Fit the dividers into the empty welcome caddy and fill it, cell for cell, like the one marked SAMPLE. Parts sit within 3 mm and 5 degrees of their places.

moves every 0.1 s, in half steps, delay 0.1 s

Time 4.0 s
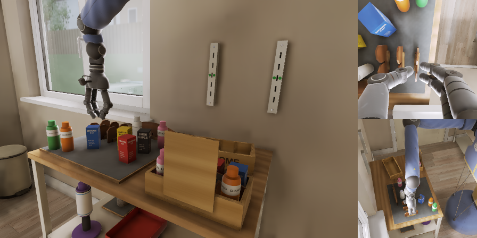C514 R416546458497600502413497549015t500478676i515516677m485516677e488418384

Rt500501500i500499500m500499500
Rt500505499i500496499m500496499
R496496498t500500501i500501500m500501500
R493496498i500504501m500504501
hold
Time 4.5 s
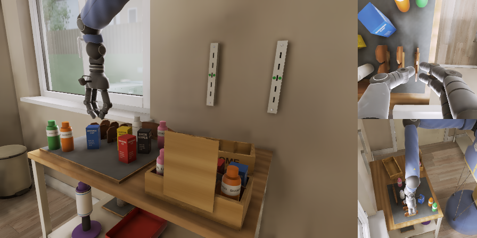C514 R416546458497600502413497549009t500483675i515515677m485515677e488418384

hold
hold
R499516499t500499500
R499534499e498526507
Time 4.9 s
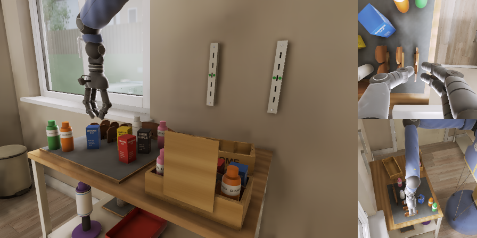C514 R415546458497600502413497549016t500480676i515519678m485519678e488418385

R497538500e498526507
R499532501500502500500e494524508
R497524500
R497516500
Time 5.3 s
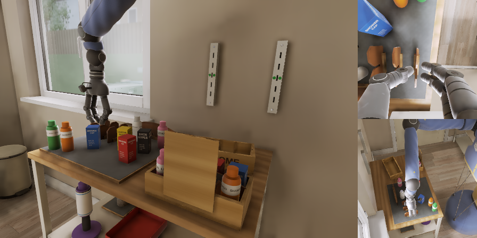C514 R416554458497600501413497549017t500479676i515519678m485519678e487423386

R497508500
R499506499
hold
hold
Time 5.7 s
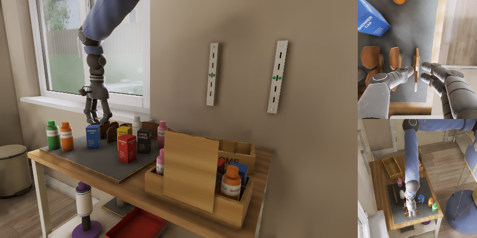C514 R416557458497600501413497550017t500479676i515519678m485519678e487425387

hold
Rt500505500i500496500m500496500
hold
Ri500495500m500495500
Rt500505500i500495500m500495500
